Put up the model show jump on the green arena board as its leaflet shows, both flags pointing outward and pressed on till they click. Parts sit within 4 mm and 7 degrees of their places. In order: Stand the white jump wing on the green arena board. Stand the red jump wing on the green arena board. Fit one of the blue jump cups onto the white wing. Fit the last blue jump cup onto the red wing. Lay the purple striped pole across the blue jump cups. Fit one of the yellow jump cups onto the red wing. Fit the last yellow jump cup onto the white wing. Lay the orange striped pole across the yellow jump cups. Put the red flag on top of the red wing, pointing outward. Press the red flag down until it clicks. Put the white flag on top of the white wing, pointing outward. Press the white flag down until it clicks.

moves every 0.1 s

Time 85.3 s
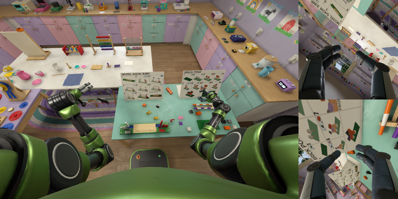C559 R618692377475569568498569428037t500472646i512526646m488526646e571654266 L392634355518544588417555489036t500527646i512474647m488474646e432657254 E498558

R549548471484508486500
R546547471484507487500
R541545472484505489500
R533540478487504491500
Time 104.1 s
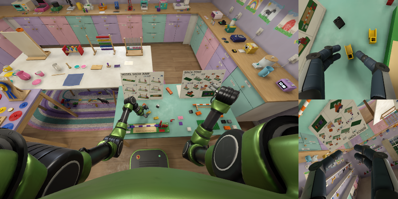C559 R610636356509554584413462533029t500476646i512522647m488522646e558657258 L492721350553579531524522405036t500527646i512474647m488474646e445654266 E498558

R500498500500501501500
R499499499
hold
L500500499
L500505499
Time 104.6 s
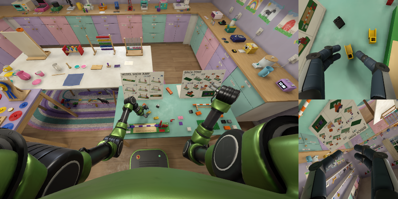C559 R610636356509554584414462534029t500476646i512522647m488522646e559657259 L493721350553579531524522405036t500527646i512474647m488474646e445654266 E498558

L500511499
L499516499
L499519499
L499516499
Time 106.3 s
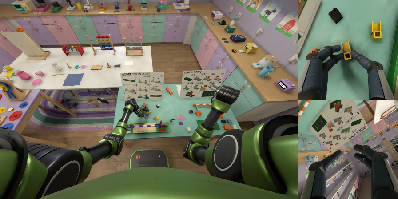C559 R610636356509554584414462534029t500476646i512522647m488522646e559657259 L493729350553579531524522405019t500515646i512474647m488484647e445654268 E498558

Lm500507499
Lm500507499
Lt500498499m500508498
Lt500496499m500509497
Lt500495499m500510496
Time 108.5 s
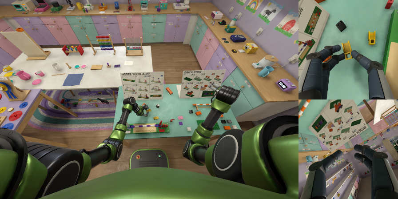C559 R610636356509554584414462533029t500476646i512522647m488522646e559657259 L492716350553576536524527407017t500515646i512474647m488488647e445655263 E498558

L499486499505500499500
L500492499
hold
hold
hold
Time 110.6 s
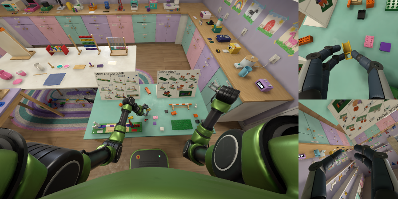C559 R610636356509554584414462534029t500476646i512522647m488522646e555657259 L493713350554575539524530408017t500515646i512474647m488488647e441656260 E498558

B496433501
B496433500
B496433500
B497434500
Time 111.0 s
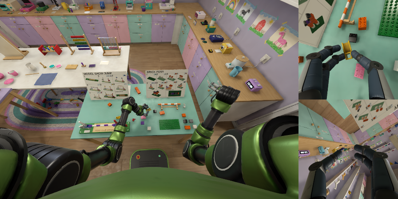C559 R610636357509554584414462533029t500476646i512522647m488522646e555657259 L492713350554575539524530408017t500515646i512474647m488488647e440656260 E498558

B497436501
B497439501
B496443500
B497447500
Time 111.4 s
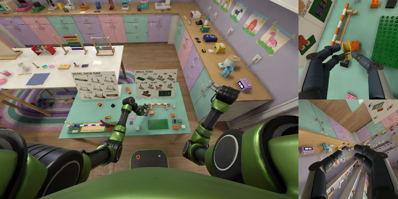C559 R610636356509554584414462534029t500476646i512522647m488522646e555657259 L492713350554575539524530408017t500515646i512474647m488488647e440656260 E498558

B497450500
B497455500
B497460500
B498466500
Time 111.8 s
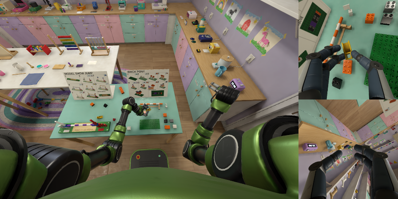C559 R610636357509554584414462533029t500476646i512522647m488522646e556657259 L492713350554575539524530408017t500515646i512474647m488488647e441656260 E498558

B499472501
B499479500
B499485500
B500491500
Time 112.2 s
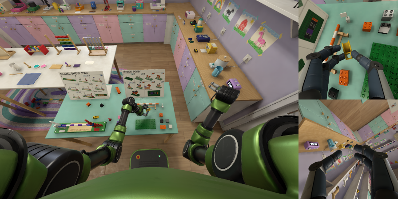C559 R610636357509554584414462533029t500476646i512522647m488522646e557657259 L492713350554575539524530408017t500515646i512474647m488488647e443656260 E498558

hold
hold
hold
hold
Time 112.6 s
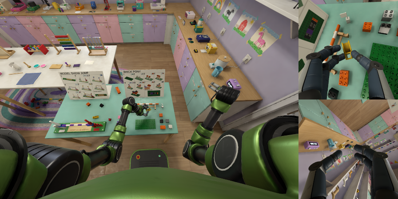C559 R610636356509554584414462533029t500476646i512522647m488522646e559657259 L493713350554575539525530408017t500515646i512474647m488488647e444656260 E498558

hold
hold
hold
hold
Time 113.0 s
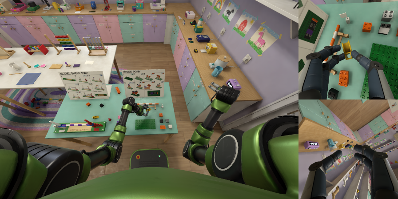C559 R610636357509554584414462533029t500476646i512522647m488522646e559657259 L492713350554575539524530408017t500515646i512474647m488488647e444656260 E498558

hold
hold
L492499502500497501500
L483498505500492503500
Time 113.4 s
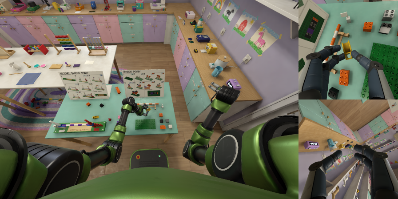C559 R610636356509554584414462534029t500476646i512522647m488522646e559657259 L491713351553575540526530408017t500515646i512474647m488488647e444656260 E498558

L469497511499485506500
L456496515499478508500
L444494517499472509500
L436492516499469510500
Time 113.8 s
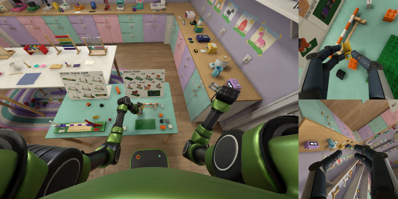C559 R610636356509554584414462533029t500476646i512522647m488522646e559657259 L475712357533580550547532418017t500515646i512474647m488488647e442657257 E498558

L431490514499467510500
L430488510499466509500
L430486506500465508500
L430484502500464507500
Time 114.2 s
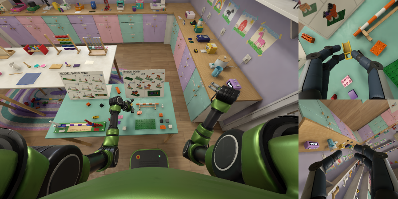C559 R610636357509554584414462533029t500476646i512522647m488522646e559657259 L450708361502583556573538442017t500515646i512474647m488488647e441657254 E498558

L430483497500464506500
L431481492501464506500
L432480488502463505500
L434479484502463504500
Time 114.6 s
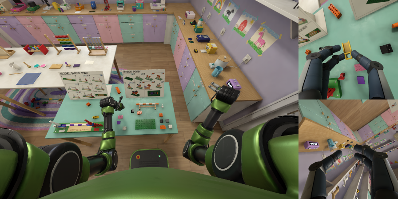C559 R610636357509554584414462533029t500476646i512522647m488522646e559657259 L425701358473581551588543479017t500515646i512474647m488488647e440658249 E498558

L435477480503462503500
L437476475503462502500
L439475471505461502500
L441473468506461501500
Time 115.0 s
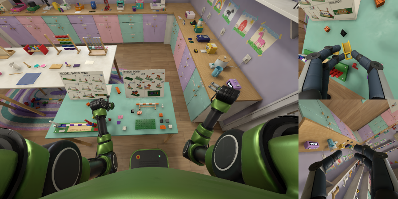C559 R610636357509554584414462533029t500476646i512522647m488522646e559657259 L402693349450579537587544522017t500515646i512474647m488488647e440658245 E498558

L443473463507460501500
L446471460508460500500
L449470456510459499500
L453470454511459499500
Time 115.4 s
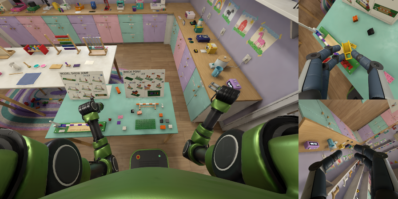C559 R610636357509554584414462533029t500476646i512522647m488522646e559657259 L383683335438577517565539565017t500515646i512474647m488488647e442658240 E498558

L458473454512461499500
L464477457512464499500
L473487465510472499500
L482496475507480500500
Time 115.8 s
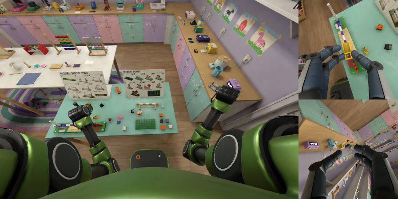C559 R610636357509554584414462533029t500476646i512522647m488522646e559657259 L371676321436577501534527590017t500515646i512474647m488488647e444658237 E498558

L490504485504488500500
L496507493
L499506497
hold
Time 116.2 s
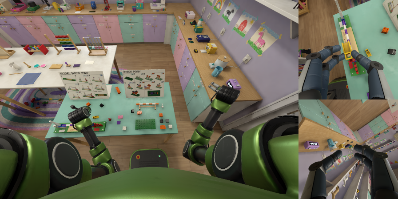C559 R610636357509554584414462534029t500476646i512522647m488522646e559657259 L369678318436577498527525593017t500515646i512474647m488488647e445658235 E498558

hold
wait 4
L503501499
L505502499
L507504499
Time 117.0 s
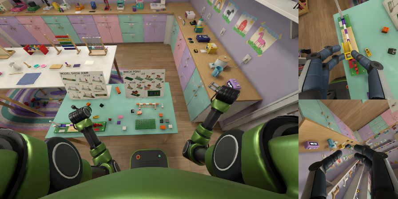C559 R610636357509554584414462534029t500476646i512522647m488522646e559657259 L370678318436577498527525593017t500515646i512474647m488488647e446658234 E498558

L507505499
L505505499500500499500
L502505499
L500507499
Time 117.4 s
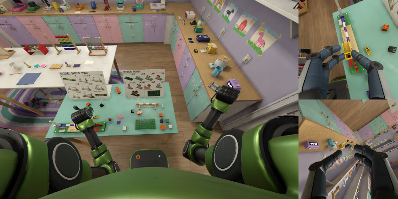C559 R610636357509554584414462534029t500476646i512522647m488522646e559657259 L372680318437577498527525593017t500515646i512474647m488488647e446657233 E498558

L499511499
L499516499
L499520499500500499500
L499523498
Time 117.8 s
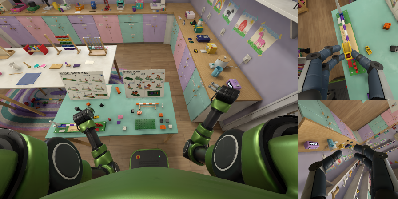C559 R610636357509554584414462534029t500476646i512522647m488522646e559657259 L372685318437578498527525593017t500515646i512474647m488488647e447657232 E498558

L499523498500500499500
L500521498500500499500
L500518499
L500513499
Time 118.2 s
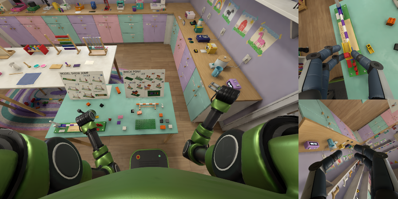C559 R610636357509554584414462534029t500476646i512522647m488522646e559657259 L371693318438578498528525593017t500515646i512474647m488488647e448657231 E498558

L500508499
hold
L500501500
hold
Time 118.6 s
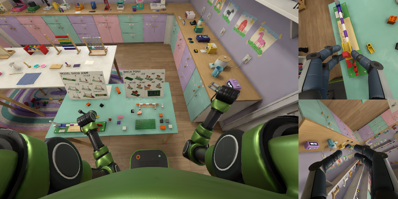C559 R610636357509554584414462533029t500476646i512522647m488522646e559657259 L371695318438578498528525593017t500515646i512474647m488488647e448657231 E498558

hold
hold
Lt500499500m500501500
Lt500499500
Lt500501500i500499500m500499500
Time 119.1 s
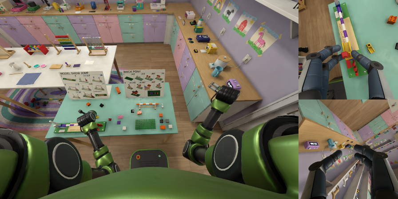C559 R610636357509554584414462534029t500476646i512522647m488522646e559657259 L371695318438578498528525593018t500516646i512474647m488486648e448657231 E498558

Lt500502499i500497500m500499499
Lt500503499i500496500m500498499
Lt500504500i500495500m500496500
Lt500511500i500493500m500487500
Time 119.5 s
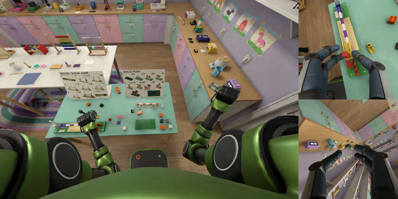C559 R610636357509554584414462534029t500476646i512522647m488522646e559657259 L371695318438578498528525593024t500519645i512470647m488484647e448657231 E498558

Lt500509500i500496500m500489500
Li500499500
Li500504500m500497499
L500499499i500506500
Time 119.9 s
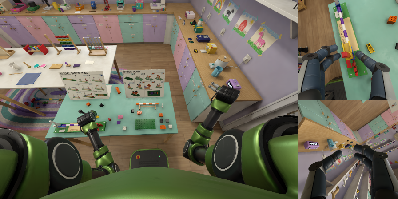C559 R610636357509554584414462534029t500476646i512522647m488522646e559657259 L371695318438578498528525593040t500527645i512467647m488474647e448657231 E498558

L502495499i500506500
L505490499
L510481499
L514472500
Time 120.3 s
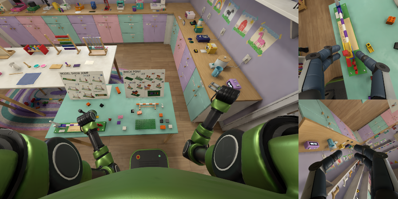C559 R610636357509554584414462534029t500476646i512522647m488522646e559657259 L373692318438578498528524593037t500527645i512473647m488473646e448657230 E498558

L513462504503498502500i500501500
L509456509507496505500
L497454518513494508500
L486459526517491511500
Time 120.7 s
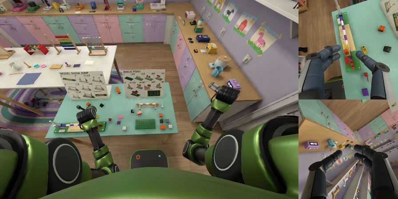C559 R610636357509554584414462534029t500476646i512522647m488522646e559657259 L376678321434575501523519595037t500527645i512473647m488473646e447657230 E498558

L477477533517490512500
L473499535514490511500
L475527531506492507500
L480549524499495503500
